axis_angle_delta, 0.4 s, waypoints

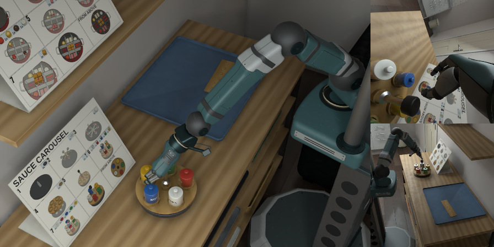R 397 596 178, 52 7 -85, -11 99 2, 28, tips 15 17 124, 15 77 125, 6 43 74. Base. Camera -294 1330 1473, 42 -55 -73, -79 -61 0

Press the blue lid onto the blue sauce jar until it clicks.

position: -1.8 -2.6 3.0; rotation: -0.01 0.73 -0.68 17.0; gripper: 2.9; thumb: 0.0 0.0 0.0; index: 0.0 0.0 0.0; middle: 0.0 0.0 0.0
base: 0.0 0.0 0.0
